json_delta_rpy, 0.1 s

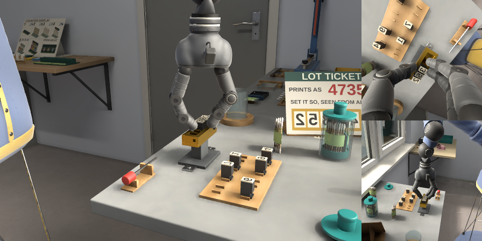R 597 96 95, -4 0 -100, -98 -18 4, 23, tips 0 -23 176, 15 19 177, -15 24 178. Camera 669 -582 311, -16 94 -31, 99 16 -2

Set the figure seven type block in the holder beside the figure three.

{"arm": {"grip": 0.16}}
